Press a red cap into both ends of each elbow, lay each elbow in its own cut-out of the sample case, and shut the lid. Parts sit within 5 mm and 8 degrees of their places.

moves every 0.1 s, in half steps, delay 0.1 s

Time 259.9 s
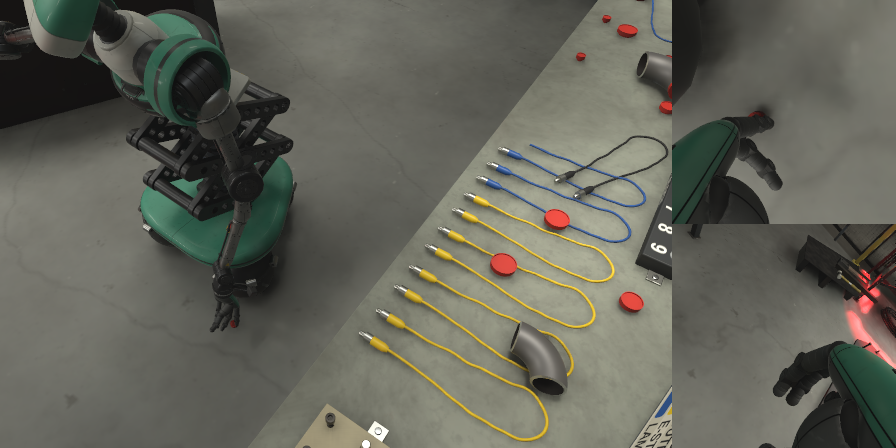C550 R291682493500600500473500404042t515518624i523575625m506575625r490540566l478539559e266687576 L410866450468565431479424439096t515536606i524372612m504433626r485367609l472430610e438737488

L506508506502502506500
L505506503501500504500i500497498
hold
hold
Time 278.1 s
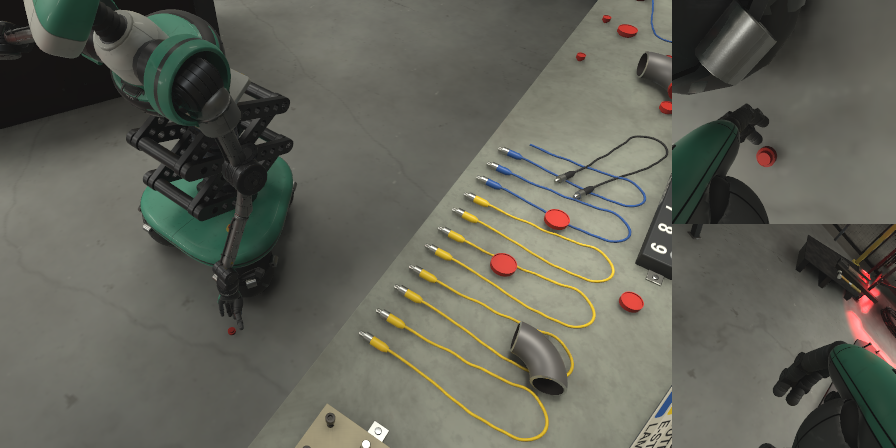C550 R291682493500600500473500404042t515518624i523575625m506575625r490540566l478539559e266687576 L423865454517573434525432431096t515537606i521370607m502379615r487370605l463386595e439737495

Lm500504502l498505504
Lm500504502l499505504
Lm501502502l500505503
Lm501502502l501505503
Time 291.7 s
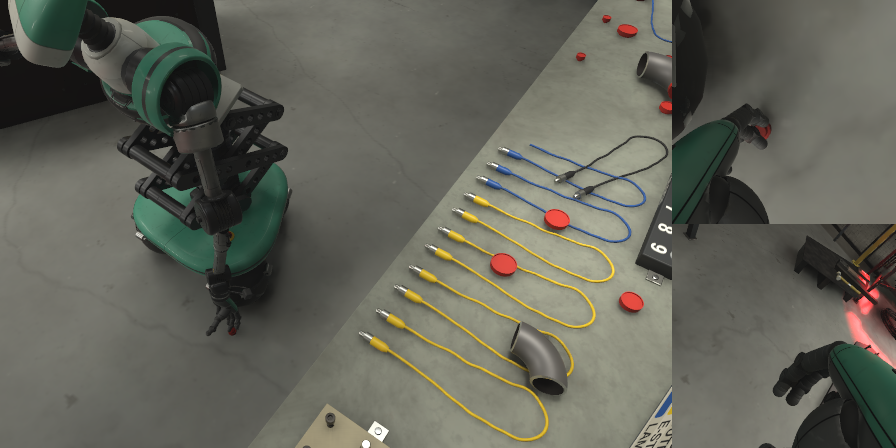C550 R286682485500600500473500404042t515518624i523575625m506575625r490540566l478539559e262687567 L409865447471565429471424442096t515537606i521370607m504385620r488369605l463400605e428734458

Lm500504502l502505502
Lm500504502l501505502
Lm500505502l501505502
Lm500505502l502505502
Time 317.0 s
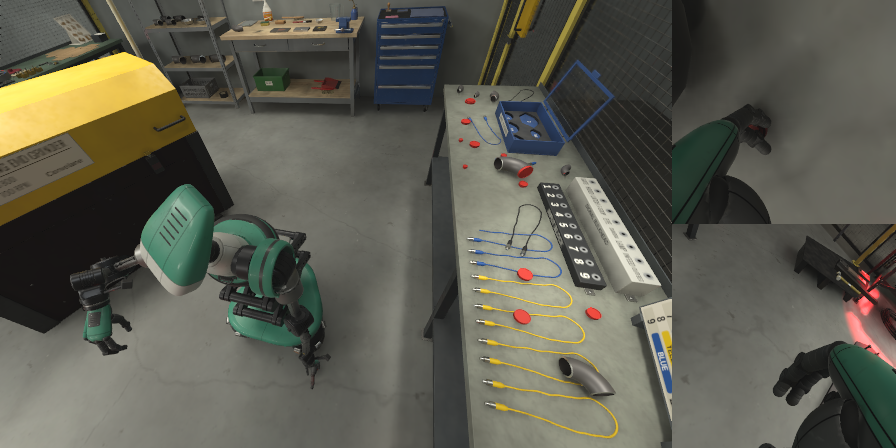C549 R318709321500600500512500401042t515518624i523575625m506575625r490540566l478539559e264714388 L447898329500571430497430429096t515537606i523371608m505390622r487369605l471426611e448763352

L498492498i498499499m499502501
L498488500m499502500
L500482498
L500476498
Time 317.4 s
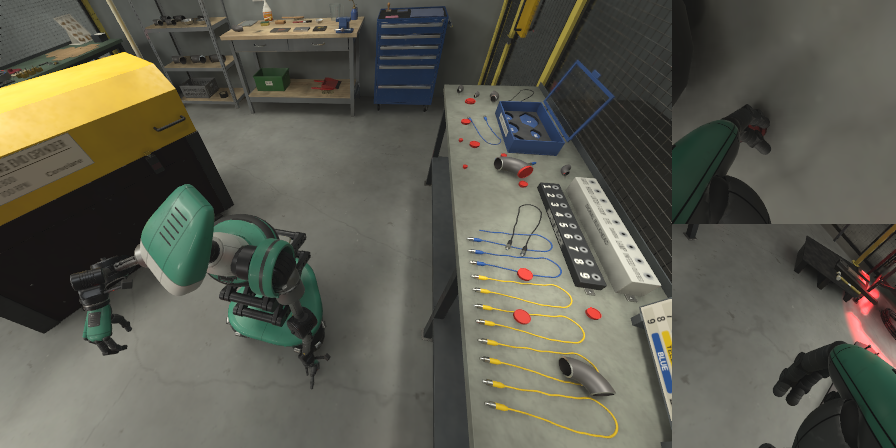C549 R318709321500600500512500401042t515518624i523575625m506575625r490540566l478539559e264714388 L447896329500570429497429430096t515537606i521371607m505391623r487369604l471426611e451762350

L500474500
L500474502
L500474502
L500476500
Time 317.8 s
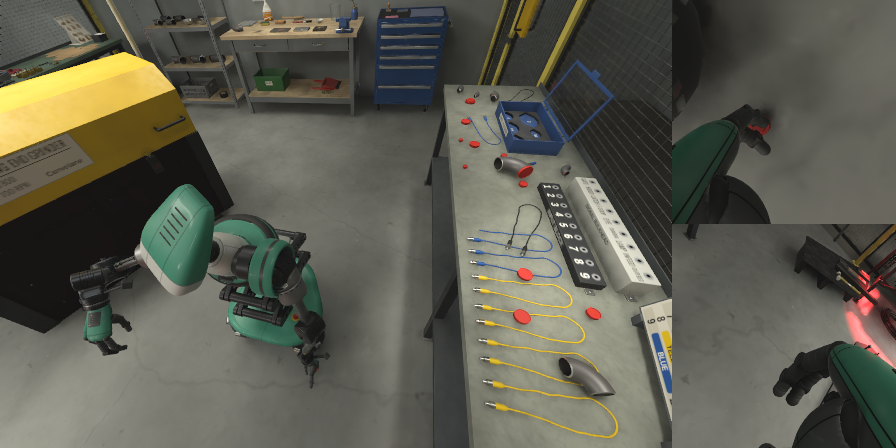C549 R318709321500600500512500401042t515518624i523575625m506575625r490540566l478539559e264714388 L446890329500570429497429430096t515537606i521371607m504391622r487369604l471426611e462757343

L500482500
L500490500
hold
hold
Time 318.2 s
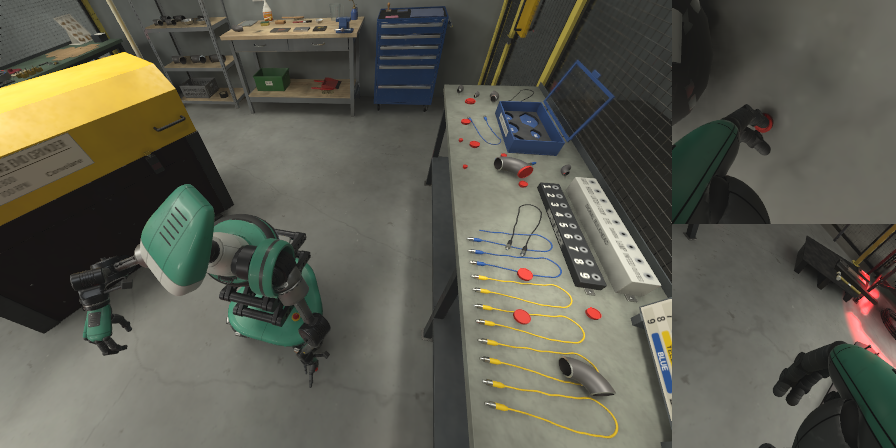C549 R318709321500600500512500401042t515518624i523575625m506575625r490540566l478539559e264714388 L446887329500570429497429430096t515537606i521371607m504391622r487369604l471426611e464755341

Lm499503502
Lm499506501
Lm500507501
Lm500507501
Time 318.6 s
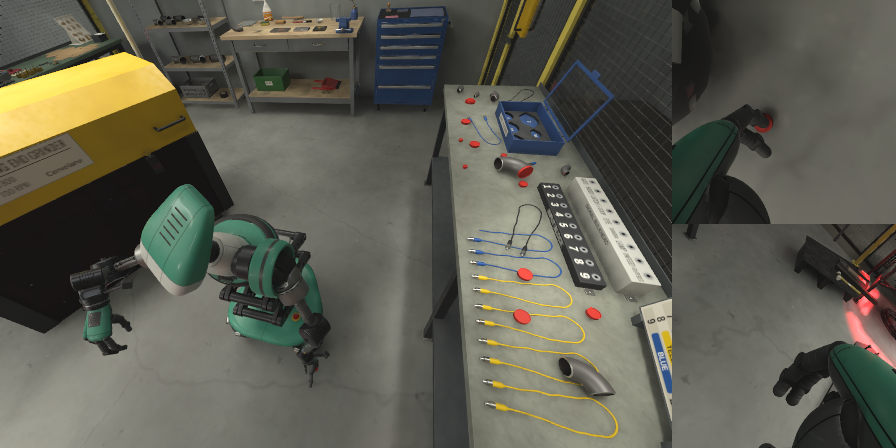C549 R318709321500600500512500401042t515518624i523575625m506575625r490540566l478539559e264714388 L446887329500570429497429430096t515537606i521371607m504397624r487369604l471426611e464755341

Lm500505501
Lm500505501
Lm500505501
Lm500505501
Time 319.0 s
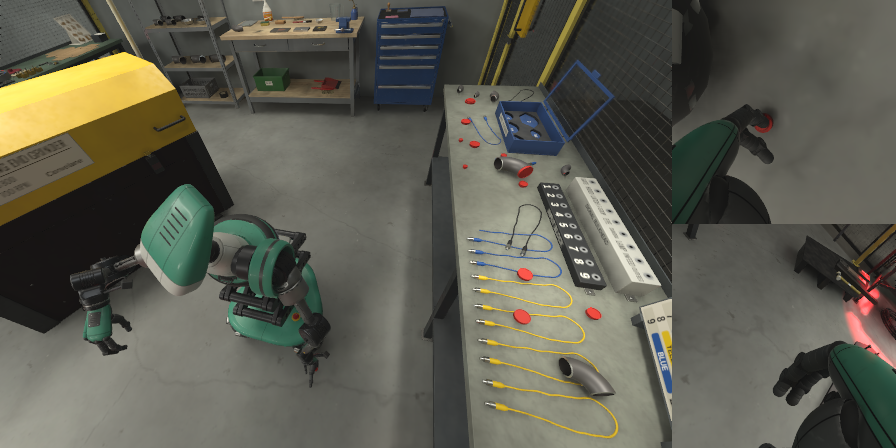C549 R318709321500600500512500401042t515518624i523575625m506575625r490540566l478539559e264714388 L446887329500570429497429430096t515537606i521371607m504403625r487369604l471426611e464755341

hold
hold
L502502502
L502506502500500498500
L500514506
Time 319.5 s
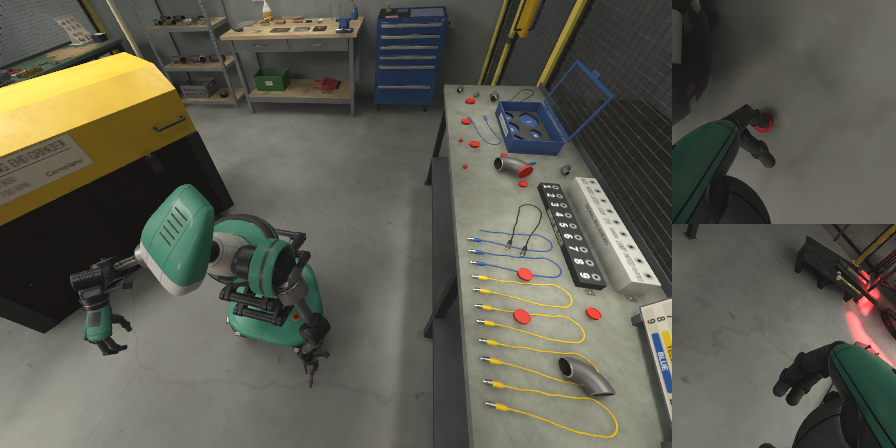C549 R318709321500600500512500401042t515518624i523575625m506575625r490540566l478539559e264714388 L447887329500570429497429430096t515537606i521371607m504407626r487369604l471426611e464755341

L500518506498500498500
L499520508
L501520508
L501520508500500498500
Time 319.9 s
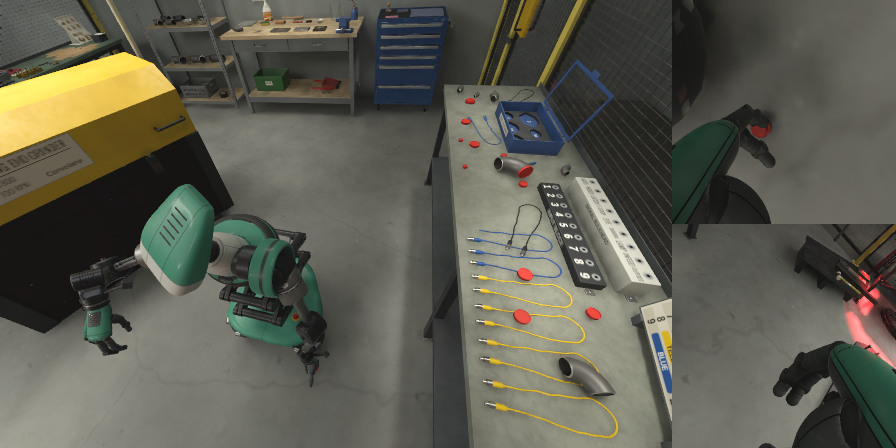C549 R318709321500600500512500401042t515518624i523575625m506575625r490540566l478539559e264714388 L447891330501570428496428431096t515537606i521371607m504407626r487369604l471426611e460758344

L499518508
L500514506
L500510502498500500500
L502508500
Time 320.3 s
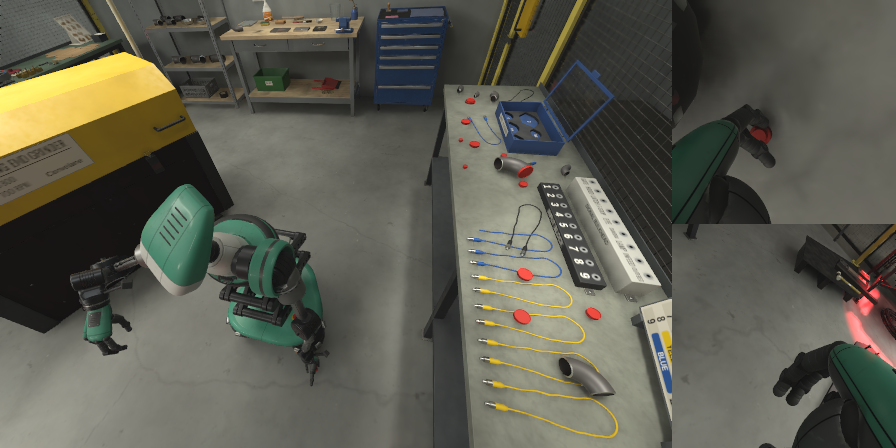C549 R318709321500600500512500401042t515518624i523575625m506575625r490540566l478539559e264714388 L447895331502569428495428431096t515537606i521371607m504407626r487369604l471426611e454761349

L500508500
L500508500
L498508500
L500506498
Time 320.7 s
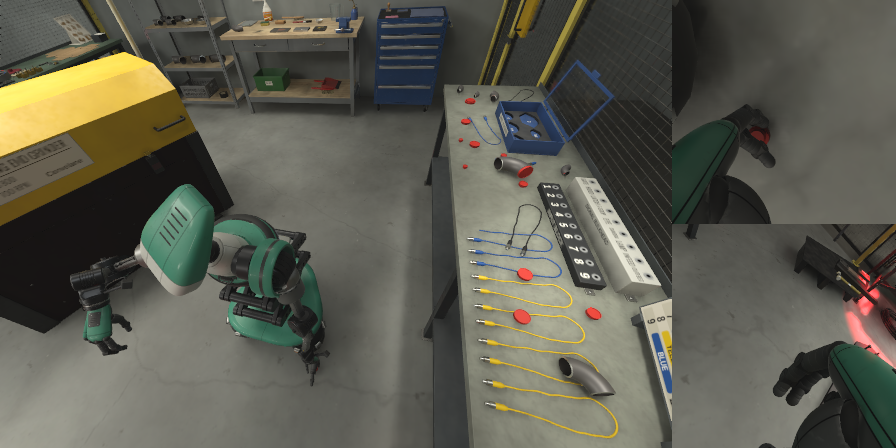C549 R318709321500600500512500401042t515518624i523575625m506575625r490540566l478539559e264714388 L447897331502569428495428431096t515537606i521371607m504407626r487369604l471426611e450763352

L500502496
L500500496
L500500494
L498500496
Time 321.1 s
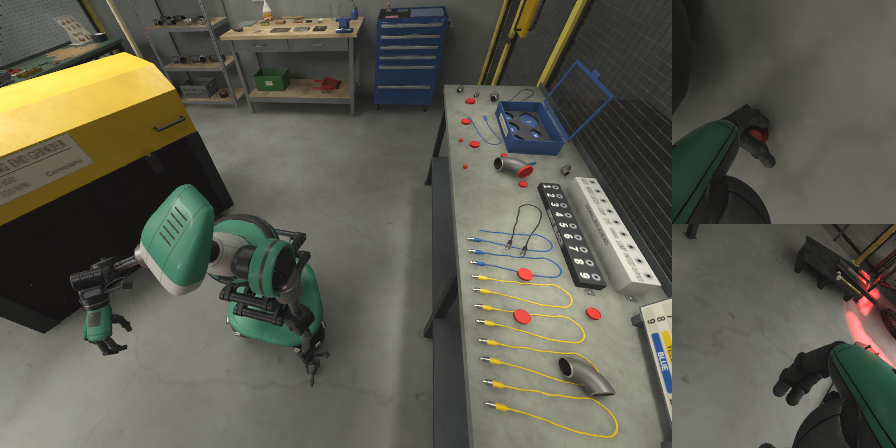C549 R318709321500600500512500401042t515518624i523575625m506575625r490540566l478539559e264714388 L447898331502569427495428431096t515537606i521371607m504407626r487369604l471426611e447764354

hold
hold
Lm500493500
hold
Lm500493500
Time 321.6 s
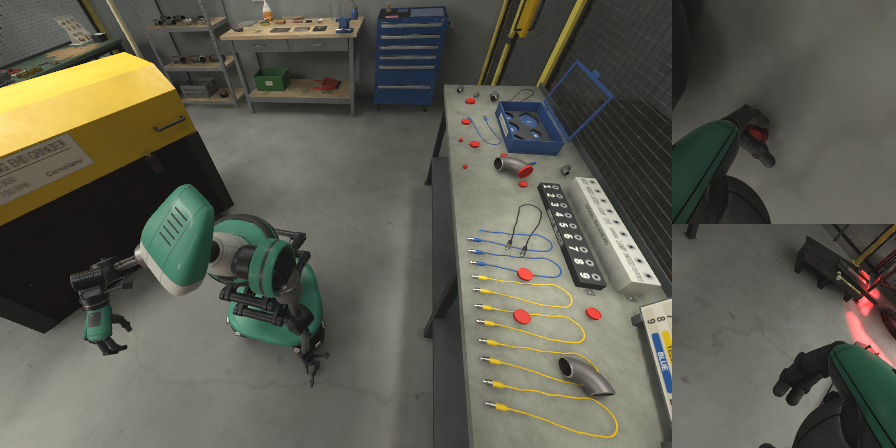C549 R318709321500600500512500401042t515518624i523575625m506575625r490540566l478539559e264714388 L447898330502569428495428431096t515537606i521371607m504405626r487369604l471426611e447764354

Lm500493499
Lm500493499
Lm500493499
Lm500493499
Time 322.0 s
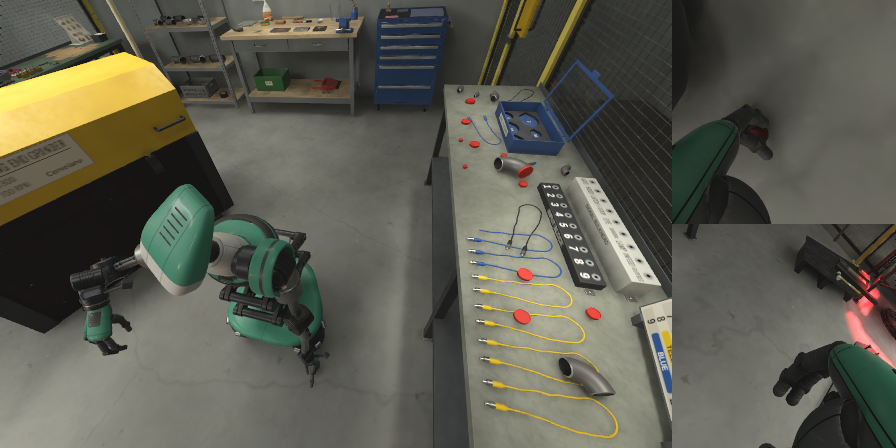C549 R318709321500600500512500401042t515518624i523575625m506575625r490540566l478539559e264714388 L447898330502569428495428431096t515537606i521371607m504395625r487369604l471426611e447764354

Lm501493499
L500500500
Lm502493499
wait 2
Lm501493498
L500500498
hold
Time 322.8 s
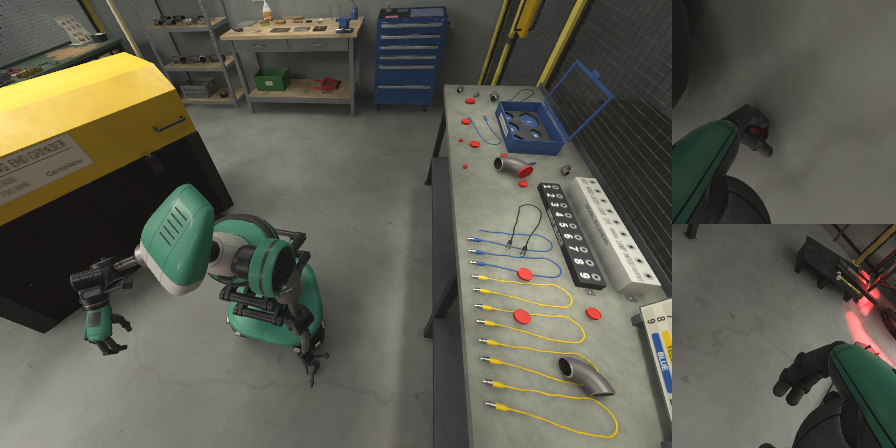C549 R318709321500600500512500401042t515518624i523575625m506575625r490540566l478539559e264714388 L447898330502569428496428431096t515537606i521370607m505393626r487369604l471426611e447764354

L500500496m500493498
L500500496
L500500494m499493498
hold
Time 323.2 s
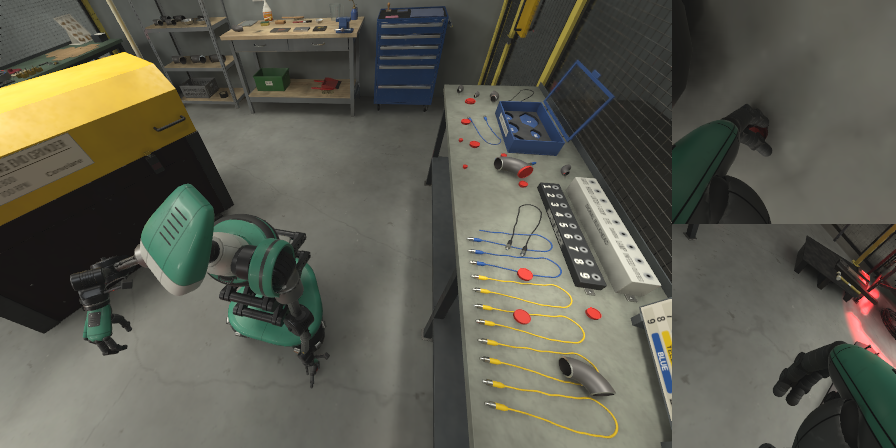C549 R318709321500600500512500401042t515518624i523575625m506575625r490540566l478539559e264714388 L447898330502569428496428431096t515537606i521370607m504392625r487369604l471426611e447763353

hold
L498500496m500493498r501500501
Lm501493498
hold
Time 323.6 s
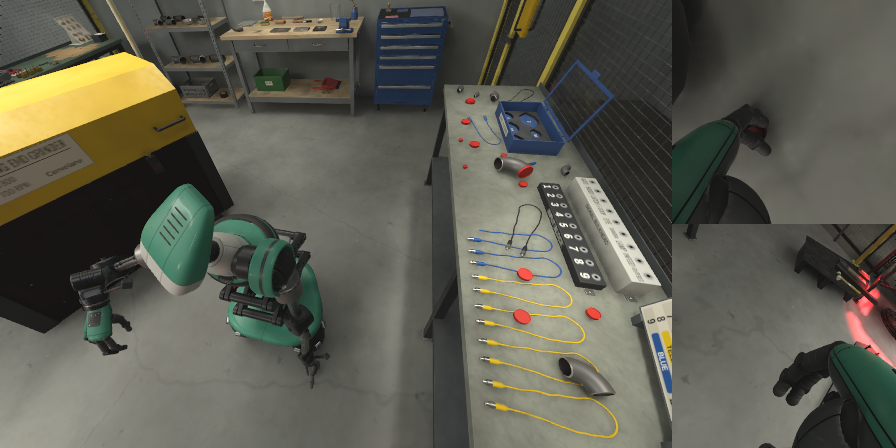C549 R318709321500600500512500401042t515518624i523575625m506575625r490540566l478539559e264714388 L447898329502570428496428430096t515537606i521370607m504391625r487369604l471426611e447763353

Lm501493498
hold
Lm501482494l501504499
Lm501479492
L500502496m500479492l501503499
L498502498m500479491
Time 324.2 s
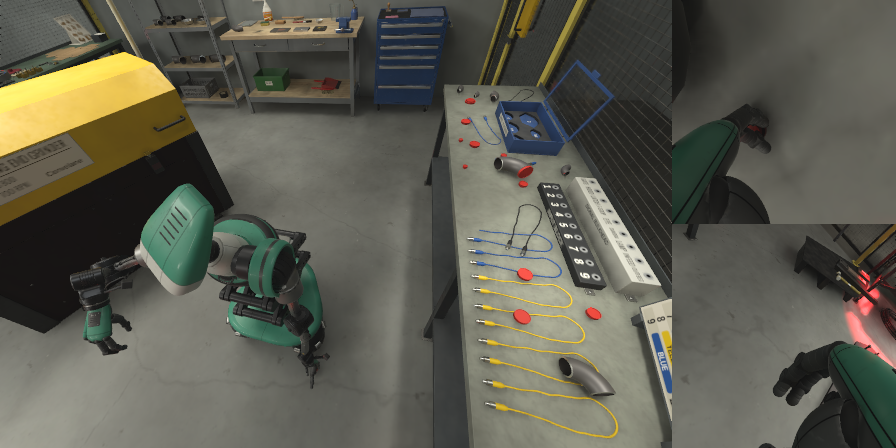C549 R318709321500600500512500401042t515518624i523575625m506575625r490540566l478539559e264714388 L447898329502570428496428430096t515537606i521370607m504386624r487368604l472430610e446763353

L498502496
Lm499480491
Lm499480490
L496502498m499480490
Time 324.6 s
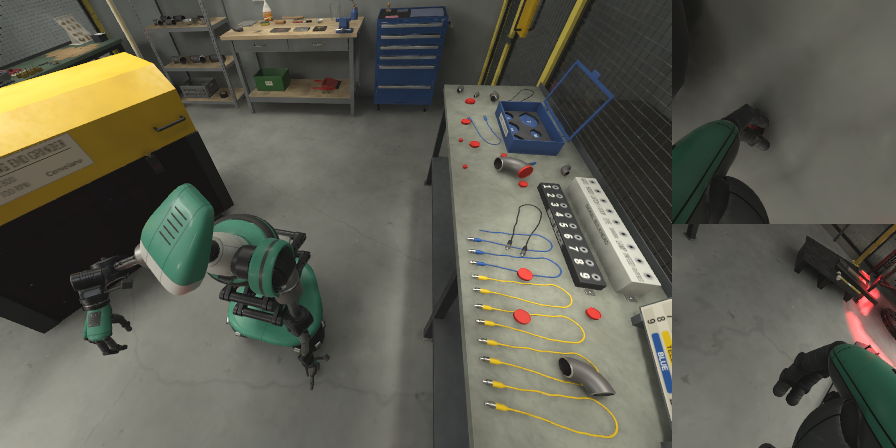C549 R318709321500600500512500401042t515518624i523575625m506575625r490540566l478539559e264714388 L447898328502571429496429429096t515537606i521370607m504384624r487368604l472430609e446763353

Lm499480490
Lm499480490
Lm499480490
Lm500497499
Lm500512502
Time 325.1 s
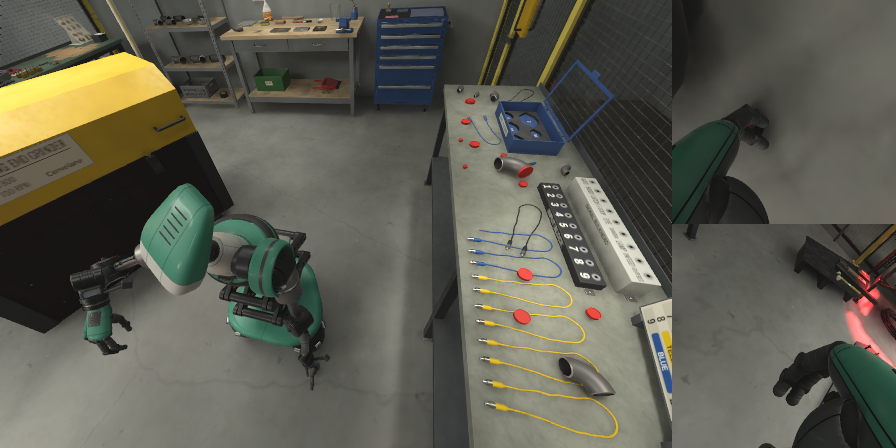C549 R318709321500600500512500401042t515518624i523575625m506575625r490540566l478539559e264714388 L447898328502571429496429429096t515537606i521370607m504383623r486367603l472430609e447763352

hold
Lr500499499
Li500499499m500501500r500497498
Li499500500m500503500
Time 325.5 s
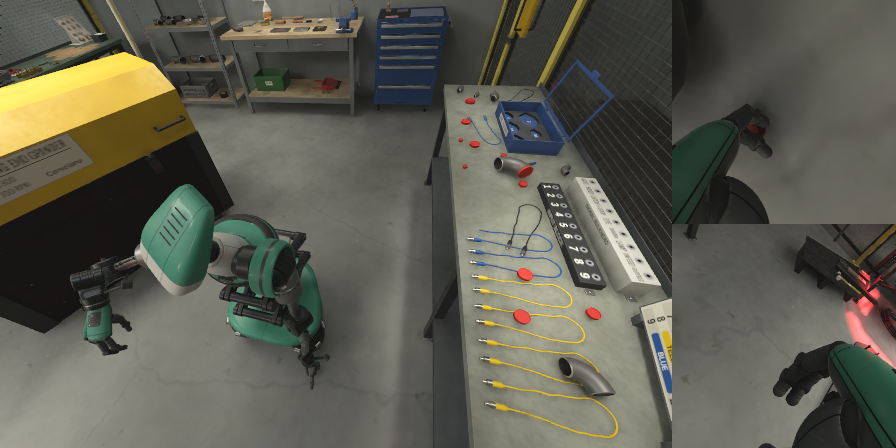C549 R318709321500600500512500401042t515518624i523575625m506575625r490540566l478539559e264714388 L447898329502570429496429430096t515537606i522370607m504394625r486369604l472430609e446764353

Li499501501r501500500
hold
hold
hold
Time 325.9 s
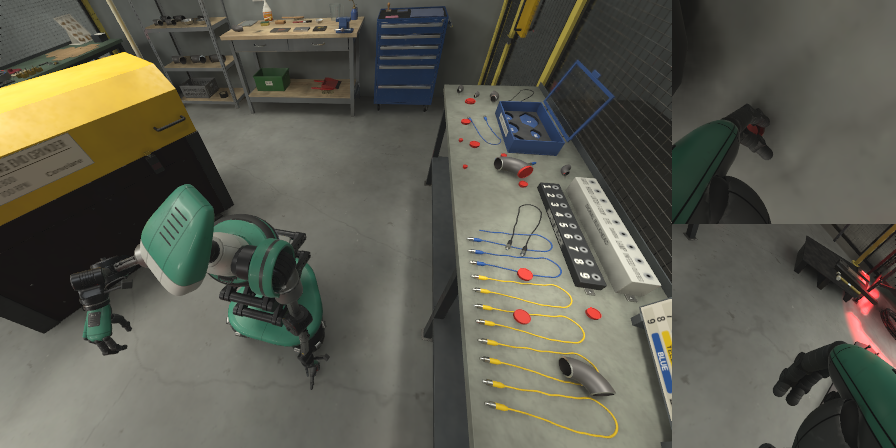C549 R318709321500600500512500401042t515518624i523575625m506575625r490540566l478539559e264714388 L447898328502569428495428431096t515537606i522370607m504397625r486368604l472430609e445764354

hold
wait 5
L500496498
L500492498
L500486500i499499499r502501501
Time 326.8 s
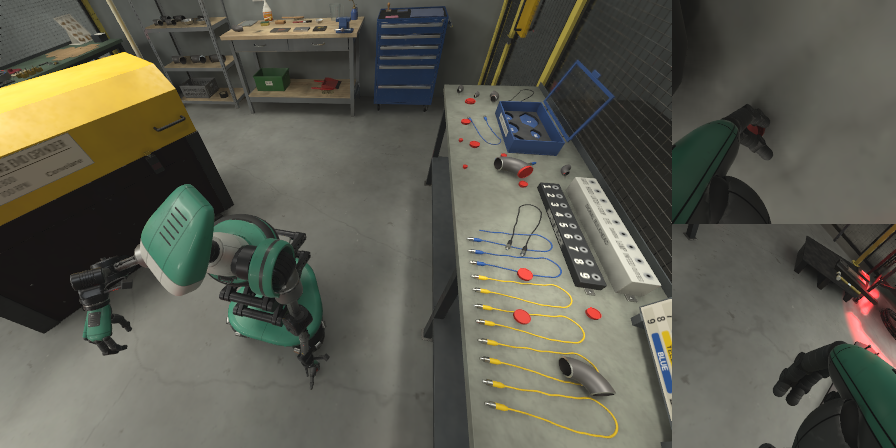C549 R318709321500600500512500401042t515518624i523575625m506575625r490540566l478539559e264714388 L447897328502569428495428431096t515537606i521371608m504397625r486368604l472430609e448763352

L500478502i500499499
L500468500
L500464500
L500466500i499501501r500500499
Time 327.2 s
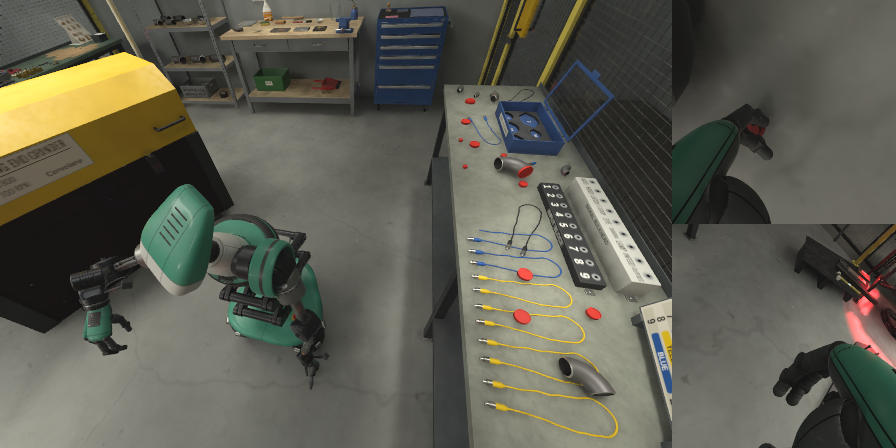C549 R318709321500600500512500401042t515518624i523575625m506575625r490540566l478539559e264714388 L446892328502569428495428431096t515537606i522370607m504397625r487369605l472430609e459758344

L500474500r500499499
L502482502
L502490500i500499499r501500500
Li500499499r501501501
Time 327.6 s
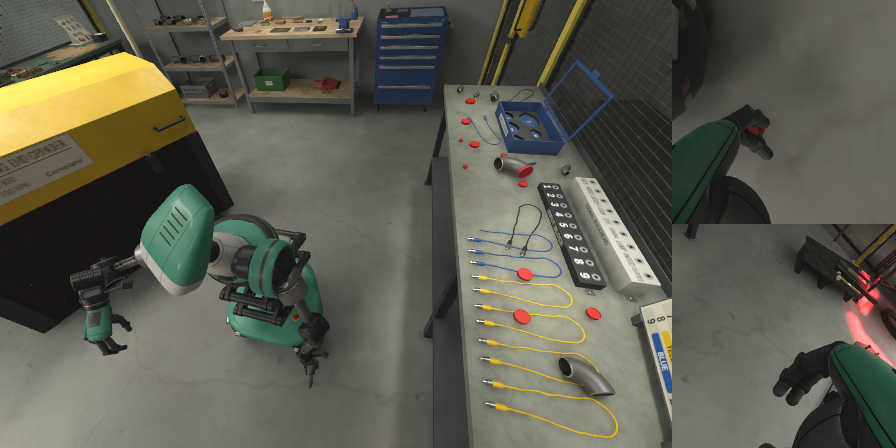C549 R318709321500600500512500401042t515518624i523575625m506575625r490540566l478539559e264714388 L446887328502569428495428431096t515537606i521371608m504397625r487368604l472430609e464756341

hold
L500500500
hold
L502496502500498500500
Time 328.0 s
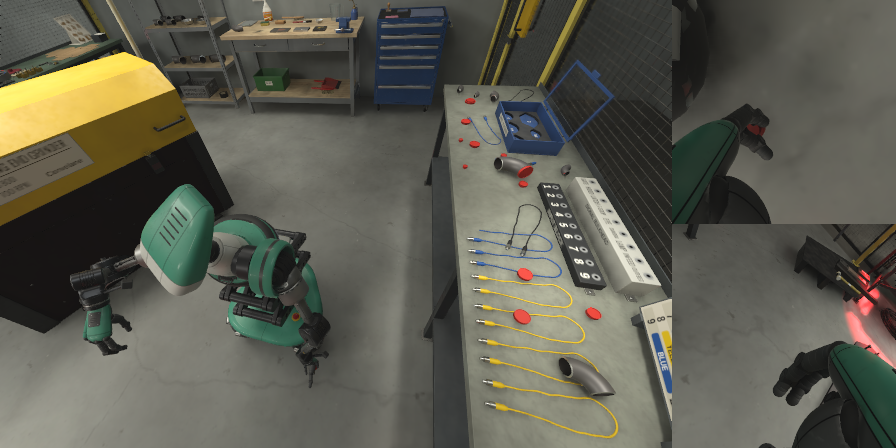C549 R318709321500600500512500401042t515518624i523575625m506575625r490540566l478539559e264714388 L446887328502569428495428431096t515537606i522370607m504397625r487369605l472430609e464755341

L513482509500492500500
L529462518502484502500e549470485
L550432534504474504500r500500499e583446486
L567406543504464506500e609424495
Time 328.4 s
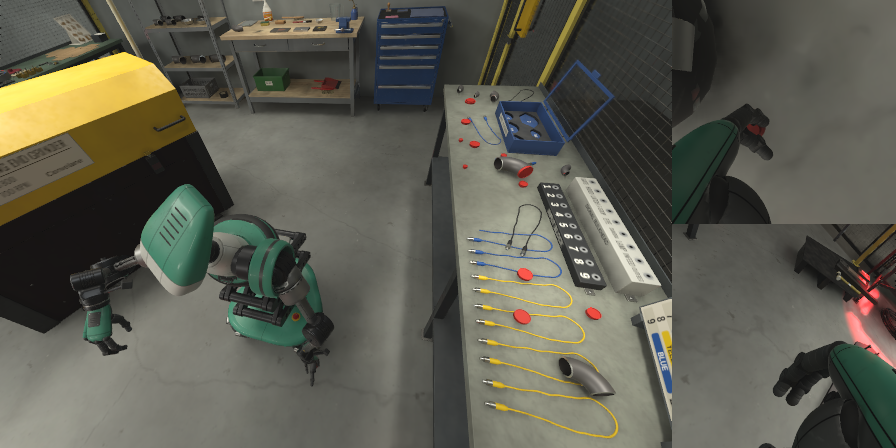C549 R318709321500600500512500401042t515518624i523575625m506575625r490540566l478539559e264714388 L450883330506569428500428430096t515537606i522370607m504397625r487369605l472430609e470752340

L577390547504456506500r501500500e616410508
L579386550504454506500e607402517
L581386552504454506500
L581386550504456506500
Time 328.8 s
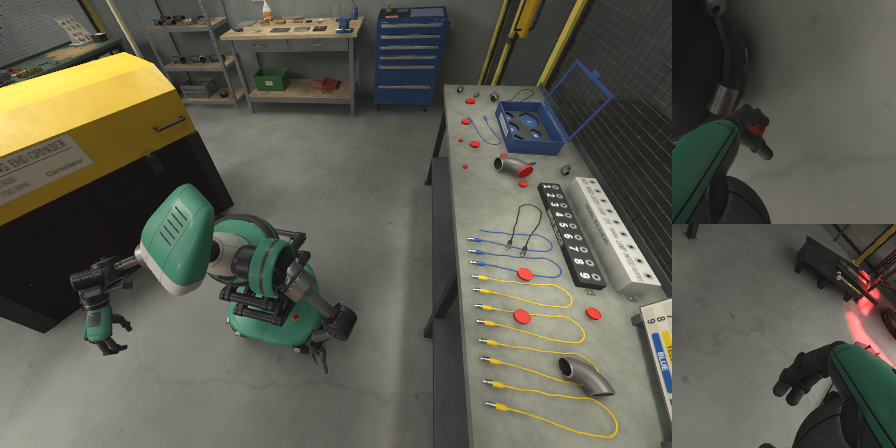C549 R318709321500600500512500401042t515518624i523575625m506575625r490540566l478539559e264714388 L465861340523573435524431431096t515537606i522370607m504397625r487369604l472430609e493734340

L581386550504456506500
L583386550506454504500
L583386550506454504500
L583386550504456506500
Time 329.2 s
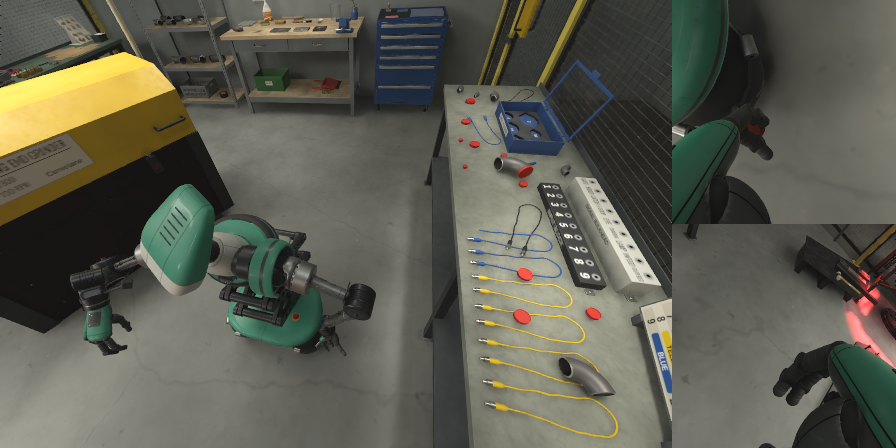C549 R318709321500600500512500401042t515518624i523575625m506575625r490540566l478539559e264714388 L485833352541577451551436442096t515537606i522370607m504397625r487369604l472430609e510701350

L583386550504456506500
L585386552506454504500e494356560
L585386552506454504500
L583384550506454506500
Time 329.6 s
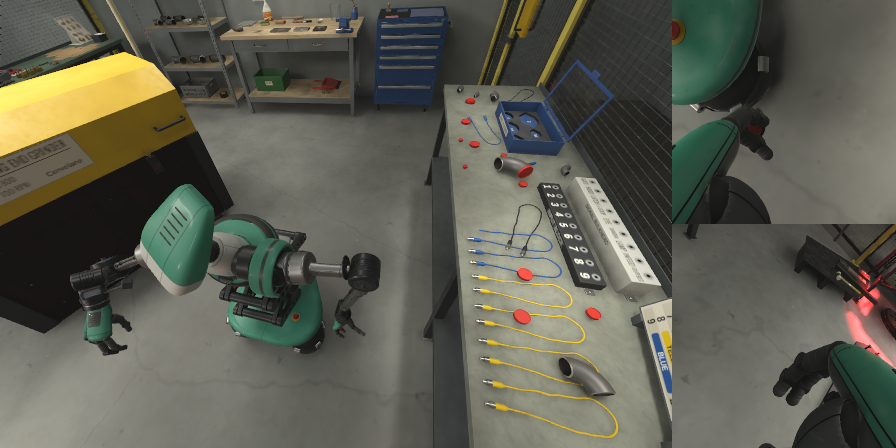C549 R318709321500600500512500401042t515518624i523575625m506575625r490540566l478539559e264714388 L501812361550580467568440457096t515537606i522370607m504397625r487369604l472430609e511677359

L585384552506456504500
L585384550504458502500
L581384550502462496500
L577384549503464492500i499501500r500499500
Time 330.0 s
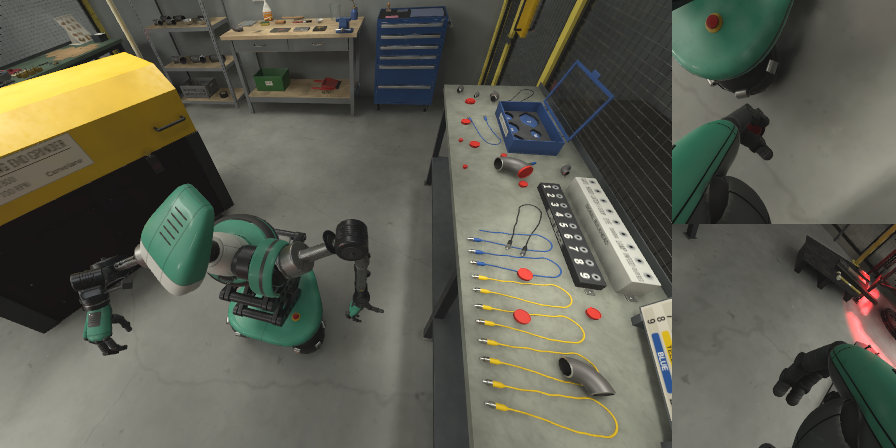C549 R318709321500600500512500401042t515518624i523575625m506575625r490540566l478539559e264714388 L521785374556582490581443482096t515537606i522370607m504397625r487369604l472430609e497646369

L561402542501472490500
L548424533501482490500i499500500r500501500
L538436531501486490500e466470472
L536436531501486490500r501501500e471480426
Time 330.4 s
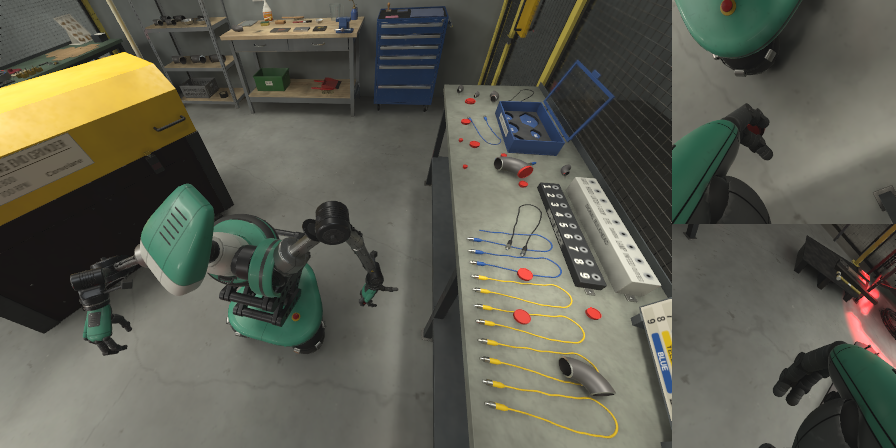C549 R318709321500600500512500401042t515518624i523575625m506575625r490540566l478539559e264714388 L532767381561579500579439495096t515537606i521371607m504397625r487369604l472430609e489638371

L538432529501488486500e473490400
L540428529499488482500e475500400
L540424533498490478500e476508412
L543408539498490472500e476514418
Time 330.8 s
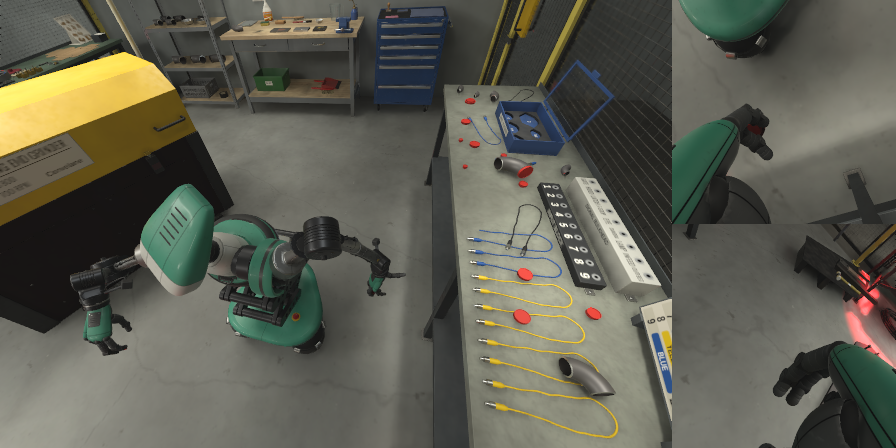C549 R318709321500600500512500401042t515518624i523575625m506575625r490540566l478539559e264714388 L541750389570571507571430504096t515537606i521370607m504397625r487369604l472430609e482636348

L551390548499490462500e477518426
L553380552499494454500e482516447
L550380554499496450500e493520459
L550380554500498448500e511536461
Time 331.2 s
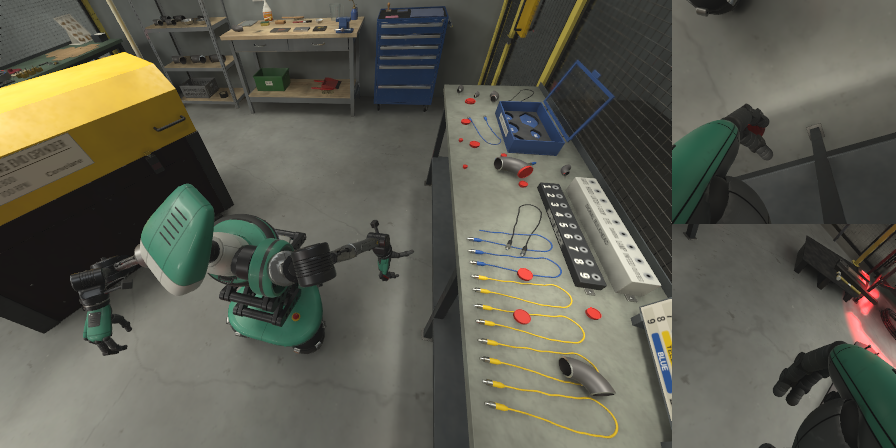C549 R318709321500600500512500401042t515518624i523575625m506575625r490540566l478539559e264714388 L551729397584553510552415508096t515537606i521370607m504397625r487369604l472430609e478639337

L550382556500498448500e533554464
L552382556500498446500e550570473
L552380556500498446500e563576490
L554382556500500446500e555552514
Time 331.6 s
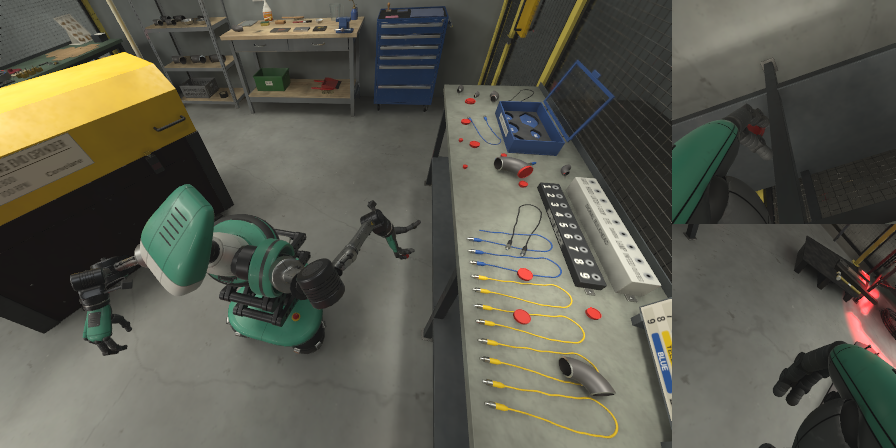C549 R318709321500600500512500401042t515518624i523575625m506575625r490540566l478539559e264714388 L563702408598517512516402509096t515537606i521370607m504397625r487369604l472430609e484649330

L558386554500498448500
L563402550499496458500
L567414545500494466500e546536535
L581428542500492474500e574606535
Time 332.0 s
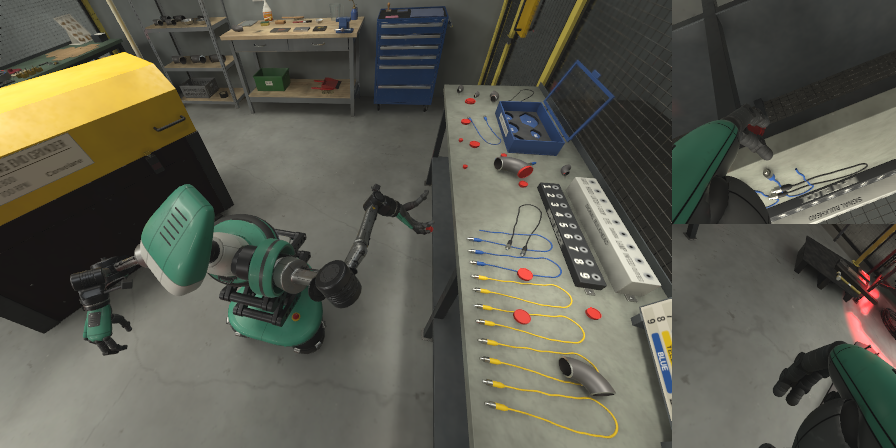C549 R318709321500600500512500401042t515518624i523575625m506575625r490540566l478539559e264714388 L575676419597481513480402509096t515537606i521370607m504397625r487369604l472430609e494656335

L600440539499488484500e584648556
L614458536496486496500e572642587
L620472532496484504500e550608616
L618490530497484512500i500499500e529566626
